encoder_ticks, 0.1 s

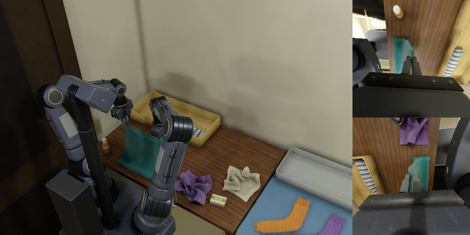R joints -31 24 12 101 -23 69 -37, 373 -8 216, 6 1 -100, -100 0 -6, 8. L joints 3 2 12 110 -22 69 -73, 373 233 223, 6 0 -100, 100 0 6, 5. Torso joints 493. Base. Camera -607 -828 1376, 62 47 -63, 57 -82 -5
1699,2316,2190,3195,1782,2834,1626,8,2083,2073,2186,3302,1794,2829,1216,5,493,0,0,2048

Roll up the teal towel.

1722,2372,2169,3178,1747,2776,1612,7,2092,2148,2174,3286,1763,2755,1228,0,493,0,0,2048
